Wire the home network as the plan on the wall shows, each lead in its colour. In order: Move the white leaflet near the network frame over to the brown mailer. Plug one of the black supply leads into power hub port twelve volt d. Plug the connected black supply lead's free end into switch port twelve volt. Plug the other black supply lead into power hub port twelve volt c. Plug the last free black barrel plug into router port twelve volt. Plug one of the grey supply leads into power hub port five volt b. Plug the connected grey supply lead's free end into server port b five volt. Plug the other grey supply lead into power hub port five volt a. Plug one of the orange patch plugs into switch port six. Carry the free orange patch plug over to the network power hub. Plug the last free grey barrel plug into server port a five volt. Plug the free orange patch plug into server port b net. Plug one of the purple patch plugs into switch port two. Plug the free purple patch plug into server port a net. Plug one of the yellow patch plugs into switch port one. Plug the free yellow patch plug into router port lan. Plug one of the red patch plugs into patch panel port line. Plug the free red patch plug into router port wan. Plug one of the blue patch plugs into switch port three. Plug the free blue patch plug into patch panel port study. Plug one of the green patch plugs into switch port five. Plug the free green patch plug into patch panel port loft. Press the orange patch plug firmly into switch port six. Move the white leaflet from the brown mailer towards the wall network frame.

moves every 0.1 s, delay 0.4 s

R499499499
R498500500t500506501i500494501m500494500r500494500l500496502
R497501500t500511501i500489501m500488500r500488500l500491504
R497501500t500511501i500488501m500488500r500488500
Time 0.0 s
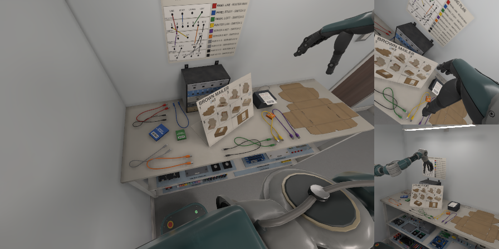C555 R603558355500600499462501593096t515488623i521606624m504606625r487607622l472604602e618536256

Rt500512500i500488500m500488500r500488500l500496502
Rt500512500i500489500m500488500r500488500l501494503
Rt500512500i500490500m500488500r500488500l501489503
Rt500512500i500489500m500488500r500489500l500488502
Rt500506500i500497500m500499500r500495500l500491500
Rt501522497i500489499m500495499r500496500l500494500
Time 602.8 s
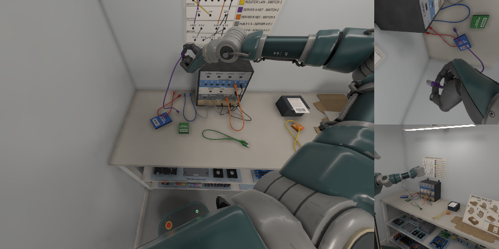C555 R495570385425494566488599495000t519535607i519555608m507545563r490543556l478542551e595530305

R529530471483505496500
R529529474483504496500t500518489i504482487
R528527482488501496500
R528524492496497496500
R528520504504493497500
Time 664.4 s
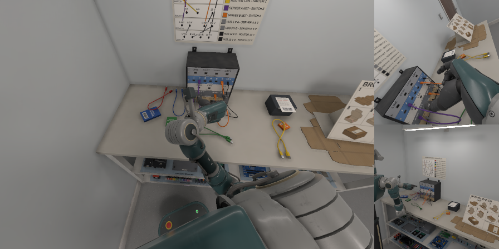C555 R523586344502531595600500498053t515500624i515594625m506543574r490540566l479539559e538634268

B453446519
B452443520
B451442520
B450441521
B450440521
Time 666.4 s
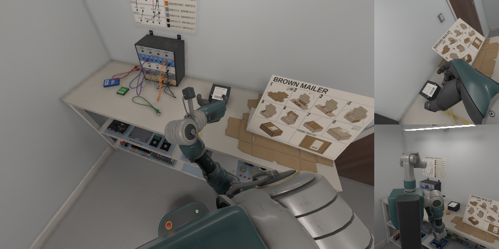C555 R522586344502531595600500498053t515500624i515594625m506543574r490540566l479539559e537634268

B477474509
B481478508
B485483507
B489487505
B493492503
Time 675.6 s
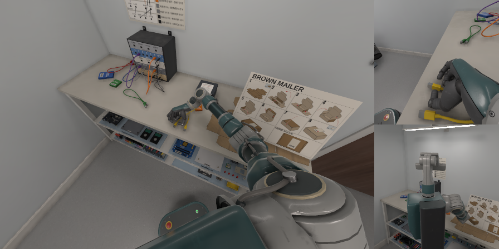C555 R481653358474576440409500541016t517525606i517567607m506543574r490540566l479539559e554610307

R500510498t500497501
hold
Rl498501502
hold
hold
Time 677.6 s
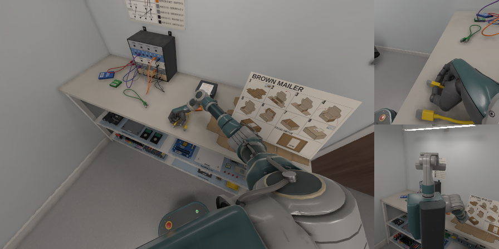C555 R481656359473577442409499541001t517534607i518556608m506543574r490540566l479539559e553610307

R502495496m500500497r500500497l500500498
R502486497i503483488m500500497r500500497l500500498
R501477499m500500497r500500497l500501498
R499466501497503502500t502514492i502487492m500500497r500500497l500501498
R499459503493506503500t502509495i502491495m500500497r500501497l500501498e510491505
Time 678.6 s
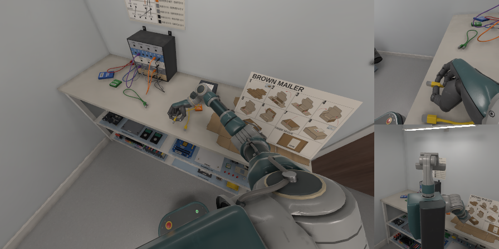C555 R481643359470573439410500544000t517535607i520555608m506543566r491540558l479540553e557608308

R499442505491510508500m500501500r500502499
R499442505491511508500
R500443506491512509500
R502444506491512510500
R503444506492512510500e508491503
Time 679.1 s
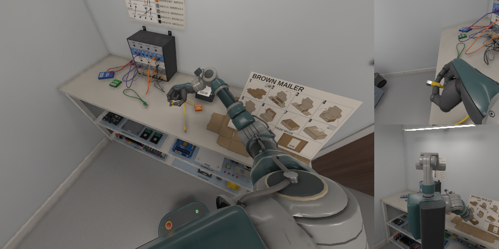C555 R480614362451558435420500560000t517534607i519555608m506544563r490541557l478541551e562604309

R504445507494511507500
R505445507497511504500
R506446508499510502500
R507445508500510501500
R508446509500509500500
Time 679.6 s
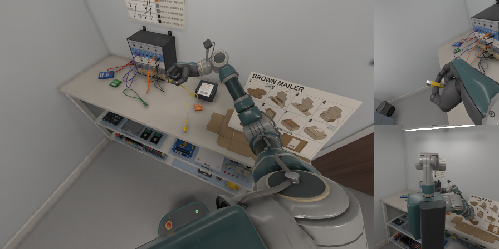C555 R480585366430539440434499575001t517534607i519555608m506545563r490543556l478541551e566601311

R510447509500509500500
R511449510500510500500
R511449510500510500500
R511449510500510500500
R511449510501511500500
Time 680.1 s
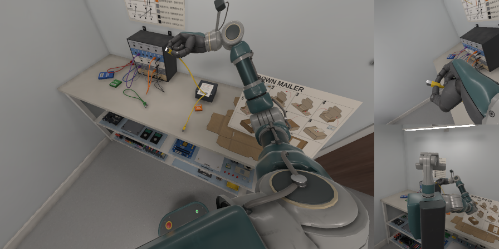C555 R483557371419534452449499586001t517534607i519555608m506545563r490543556l478541551e569591316

R510455508501510500500
R508464506500507501500
R504479503500504501500
R501491500500502500500
hold
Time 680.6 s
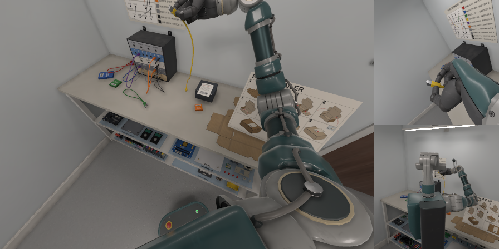C555 R489531378412535467465499594001t517534607i519555608m506545563r490543556l478541551e570576322

R499499498
hold
hold
Rt500509495
hold
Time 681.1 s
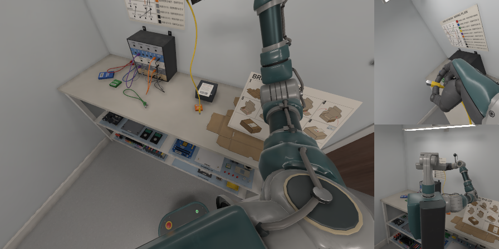C555 R491521381410534474472499596001t517534607i519555608m506545563r490543556l478541551e569570324

hold
hold
hold
hold
hold
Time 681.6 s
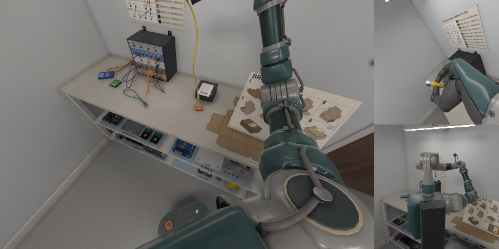C555 R491521381410534474472499596001t516534607i519555608m506545563r490543556l478541551e569570324

hold
hold
B502503499
B506507497
B511513496
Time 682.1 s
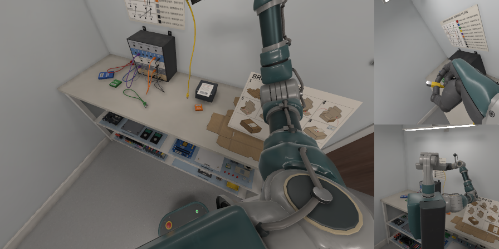C555 R491521381410534474471499596001t516534607i519555608m506545563r490543556l478541551e569570324

B515517494
B519522493
B522525491
B526530490
B529533488
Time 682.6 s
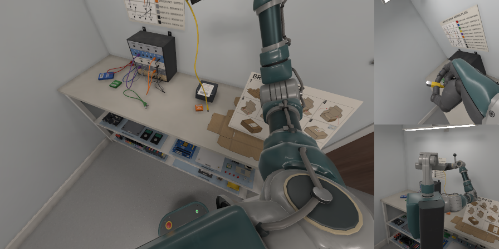C555 R491521381410534474471499596001t516534607i519555608m506545563r490543556l478541551e568570325

B533537486
B535540485
B538543484
B541546484
B544549483
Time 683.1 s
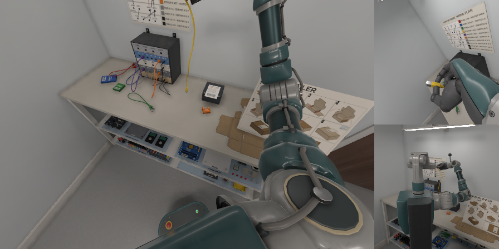C555 R491521381410534474471499596001t516534607i519555608m506545563r490543556l478541551e569570324

B546552482
B547554480
B549555480
Rt501508496i502491494 B550556479
B552557479
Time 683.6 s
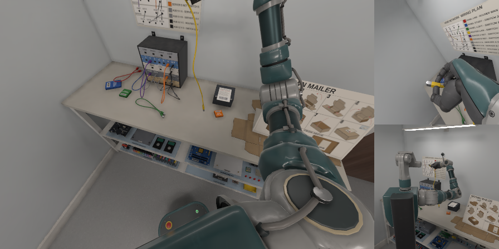C555 R491521381410534474471499596001t516534607i519555608m506545563r490543556l478541551e569570324

B552559479
B553559479
B552559479
B552558478
B551558479
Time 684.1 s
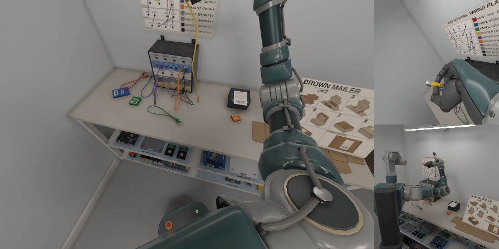C555 R491521381410534474471499596001t516534607i519555608m506545563r490543556l478541551e569570324

B551557479
B550556480
B548554481
B546552482
B544549482
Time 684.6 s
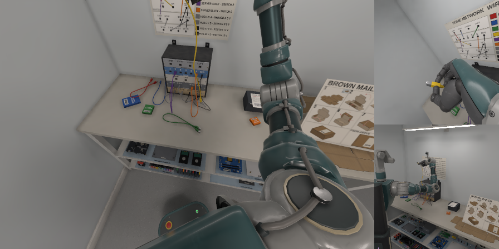C555 R491521381410534474472499596001t516534607i519555608m506545563r490543556l478541551e570570324

B542547482
B539544484
B536541485
B533537487
B529534488
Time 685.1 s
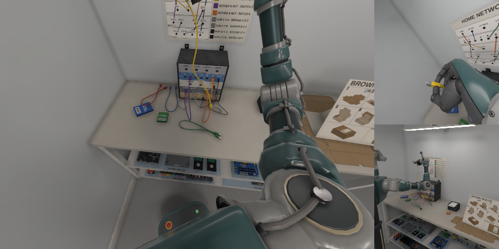C555 R491521381410534474471499596001t516534607i519555608m506545563r490543556l478541551e570570324

B526530489
B523526490
B519522492
B515518494
B511513495
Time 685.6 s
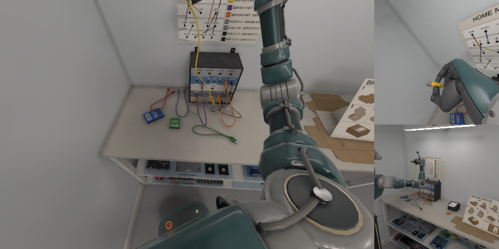C555 R492521381410534474471499596001t516534607i519555608m506545563r490543556l478541551e570570324

B508508497
B504504499
hold
hold
hold
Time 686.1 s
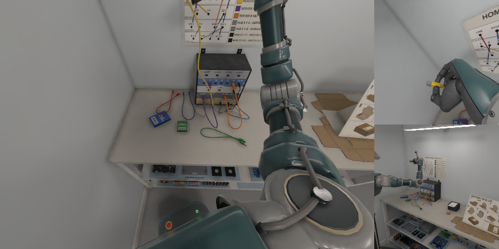C555 R492521381410534474471499596001t516534607i519555608m506545563r490543556l478541551e570570324

hold
hold
hold
hold
hold
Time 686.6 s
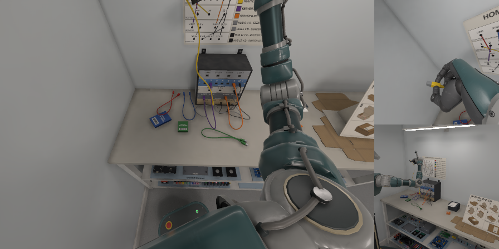C555 R491521381410534474471499596001t516534607i519555608m506545563r490543556l478541551e569570324

R500500498498504500500
R500501498495509501500
R500502497492514501500
R500502497491516501500
R499503497490517501500
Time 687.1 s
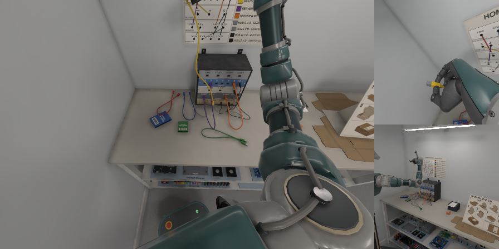C555 R491521381410534474471499596001t516534607i519555608m506545563r490543556l478541551e569570324

R499503497490517502500
R499503498490517502500
R500503498491517501500
R500503498491517501500
R500503498490516501500
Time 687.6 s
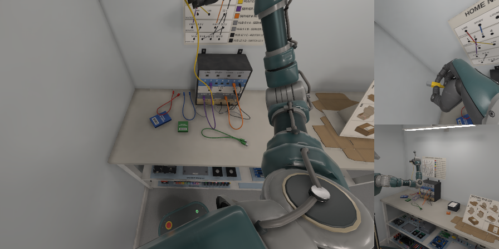C555 R491522381405530491494512599001t516534607i519555608m506545563r490543556l478541551e574570322

R499503499489516502500
R499503499488516503500
R499503500487512505500
R500503500486507507500
R501504502484504509500
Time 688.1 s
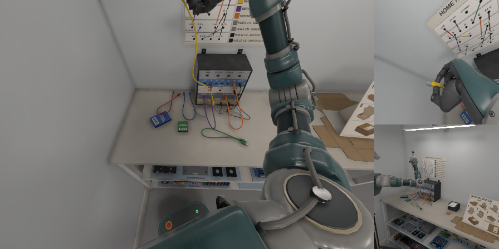C555 R492524382405528515523528593001t516534607i519555608m506545563r490543556l478541551e575568322

R501506503484504510500
R501506505484504510500
R501506504484504510500
R501506504484504510500
R502508505483505509500
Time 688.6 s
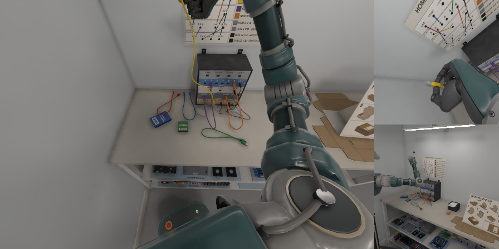C555 R492526383406524526535552578001t516534607i519555608m506545563r490543556l478541551e572567324

R502508505483505509500
R502509505484504510500
R501510505484504510500
R502511504484505510500
R501511502484505510500
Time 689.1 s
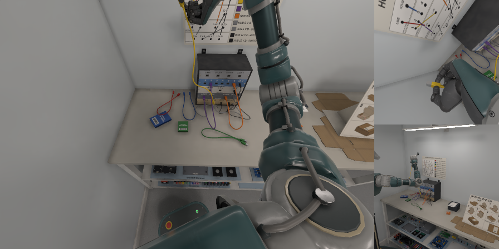C555 R493530387405515528528578556001t516534607i519555608m506545563r490543556l478541551e568568325

R501513501484504510500t502510495i501491495e501507498
R502518499486502509500
R504526498490501507500
R504535496495500505500
R504542494498499503500
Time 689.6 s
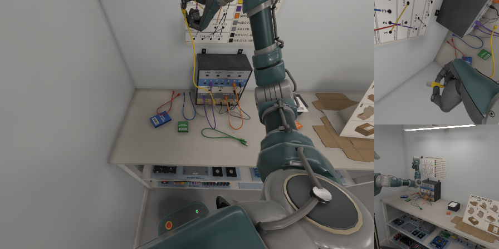C555 R494535390406506533516594529001t516534607i519555608m506545563r490543556l478541551e566572325

R505546492500498502500
R505546492500497501500
R504546492500497501500
R504546492500498501500t502511495i502490494
R505546489498499501500t502510495
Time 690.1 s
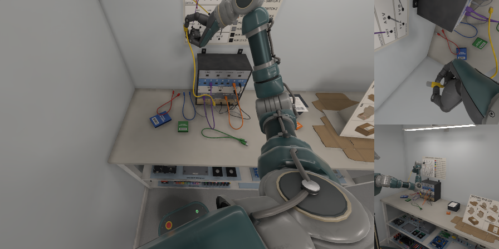C555 R496550389406500534505599513001t516534607i519555608m506545563r490543556l478541551e570582320

R506545484496501500500
R508541476494505499500
R510538469492509498500
R514535469490511497500
R518534476490512497500
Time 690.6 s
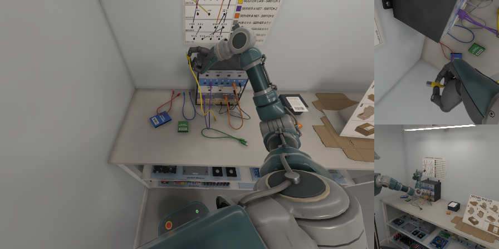C555 R499573385405498530502599513001t516534607i519555608m506545563r490543556l478541551e577595308

R522533489492510499500t502511495
R525531500495508501500t502510495
R528529508497506502500
R527527511497505501500
R522524514497505501500
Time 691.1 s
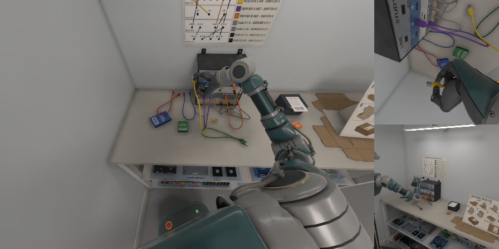C555 R506594373410506544506600498001t516534607i519555608m506545563r490543556l478541551e587603293

R515520518497504501500
R505515521
R497509522499500500500
R494505519499500499500
R494503514
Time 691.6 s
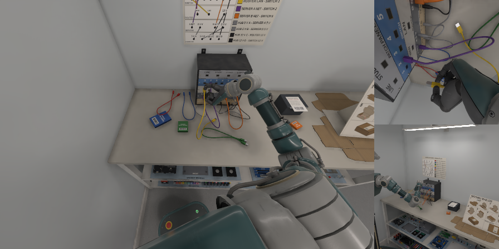C555 R519608378416508553503599490001t516534607i519555608m506545563r490543556l478541551e590606284

R496501507t502511495
R498499501500500500500
Rt502510495
hold
hold
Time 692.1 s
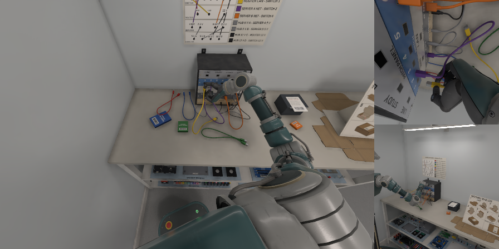C555 R519614388416509554503599487001t516534607i519555608m506545563r490543556l478541551e585606290

hold
hold
hold
hold
hold
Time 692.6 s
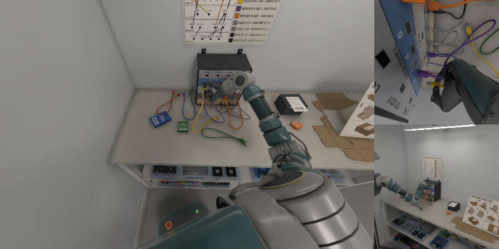C555 R519614388416509554502599487001t516535607i519555608m506545563r490543556l478541551e585606291

hold
hold
hold
hold
hold
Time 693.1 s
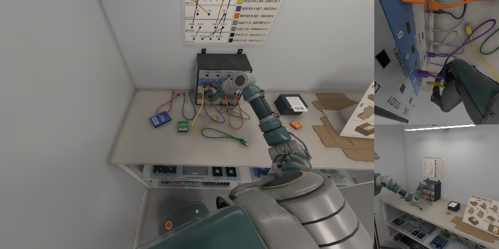C555 R519614389416509554502599487001t516535607i519555608m506545563r490543556l478541551e585606291

hold
hold
hold
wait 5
R500499503499500500500
R502500506498500500500
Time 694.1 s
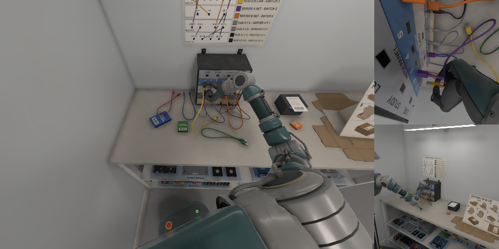C555 R519614389416509554502599487001t516535607i519555608m506545563r490543556l478541551e585606291

R502500508497501500500
R502499507497501500500
R501499505t502512494i502489493
R500499504t503513493i503487492
R499499503t503515492i502486491
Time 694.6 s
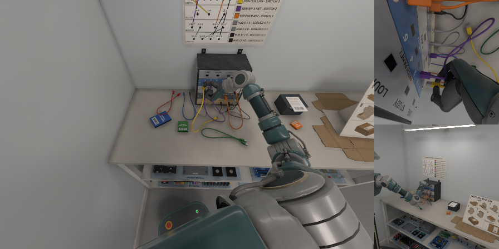C555 R519614390417510554502599485001t516535607i519555608m506545563r490543556l478541551e584606292

R500499503499500500500t503517490i502484489
R501499502t503519489i504482488
R501500502t503520488i504481487
Rt504520488
R500500500i504481486
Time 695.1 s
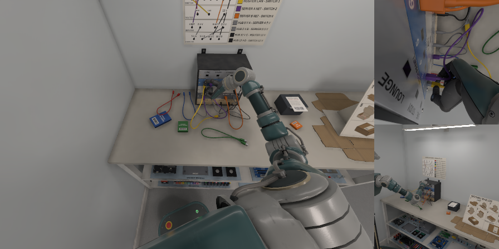C555 R520614393417511555502598483000t516535607i519555609m506545563r490543556l478541551e583605295

hold
hold
hold
hold
hold
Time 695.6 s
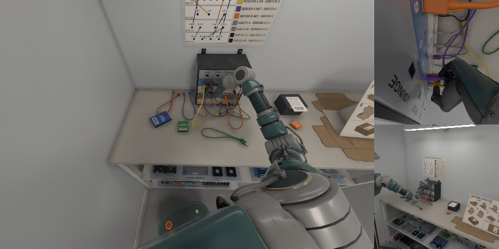C555 R521614394417512555502598482000t516535607i519555609m506545563r490543556l478541551e582604296

hold
hold
hold
hold
hold
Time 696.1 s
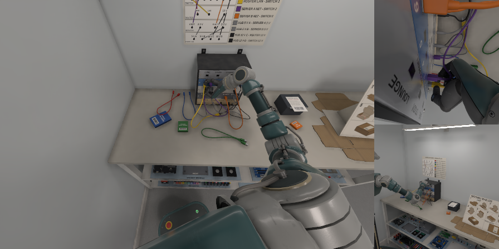C555 R521614394417512555502598482000t516535607i519555609m506545563r490543556l478541551e582604296

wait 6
R501500501499500499500t505525483i505477481
R502499502498500498500t506526482i506476480
R502500503498501498500
R501500503
R501500503499501499500
R501500504499501499500
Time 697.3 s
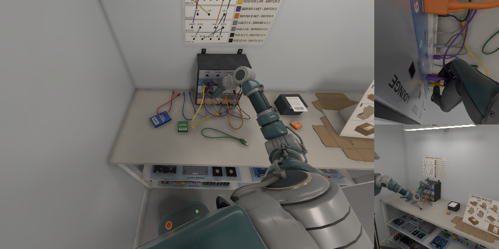C555 R521614394417512555502598481000t516535607i519555609m506545563r490543556l478541551e582604296

R500500504499502499500
R500500504499502500500
R499500504499501500500
R500500503
R500500501502499500500
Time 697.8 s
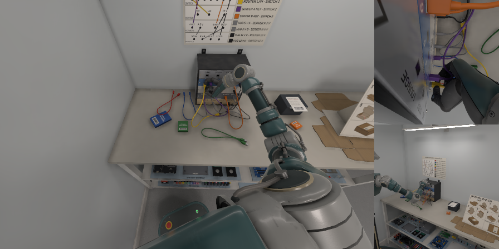C555 R521614396418515555504598479000t515535607i518555609m506545563r490543556l478541551e582603298

R500501499504497500500t506526482
R500501499504497500500t505520487i504482485m500500502r500499502l500499501
Rt503507495i501495494m500499503r500499503l501498506
R499500499t503498499i500506498m500499509r500498508l500498505
Rt503496500i499507499m500499506r500499505
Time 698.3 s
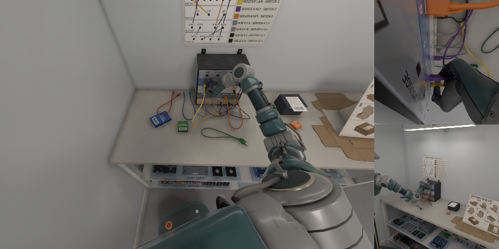C555 R521614396419515556504598479000t515535607i518555609m506545563r490543556l478541551e582603299

Rt503495501i499507500l500500502
Ri499505500m500500502r500500502
Rt500499500m500500503l501500502
R499499497t499501500m500500504r500500502
R499499491m500500504r500500502l500500502
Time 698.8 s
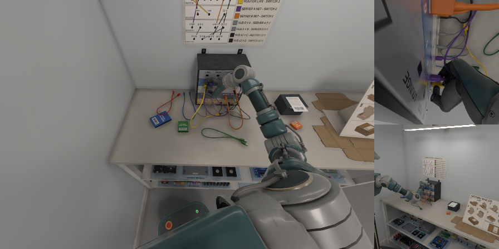C555 R521614396417513555504598482004t517533606i518560607m506544570r490541563l478539556e582604297

R498499486i500499501m500500502
R498499488m500500499l500500501
Ri500498500m500500499
R499499498
Rt500501500i500497500
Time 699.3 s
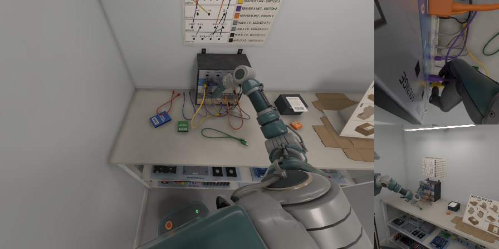C555 R521614394417514555504598482008t518531606i517565607m506543575r490541565l479539559e583604296

Rt500504500i501495500
Ri501495500
Ri501494500
Rt500502500i500495500
Rt500497500i500494500
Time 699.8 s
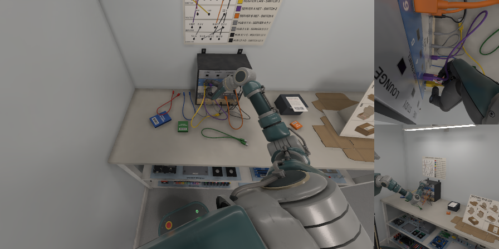C555 R521614392417513555504598482007t517532606i518563608m506543574r490541566l478539560e584604294

Ri501494499
Ri501494499
Rt501503499i501497498
Rt501512494i502490493m500500498r500500498l501500498
Rt503521488i504483486m500500497r500500497
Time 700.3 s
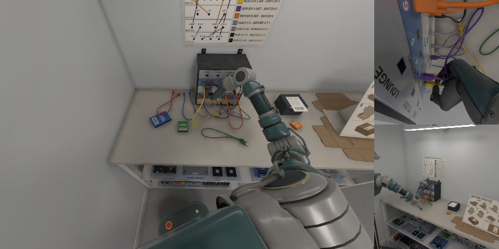C555 R521614392417513555504598482000t517535607i519555609m506543574r490541566l478539560e584604294

Rt504526482i506477480m500500497r500500497l501500497
R500499499499500500500t504526482m500500497r500500497
R500499501497500500500t504526482i506476479m500500497r500500497l501500497
R500499504496500500500t504527481m500500497r500500497
R500499505496500500500m500500497r500500497l500500498
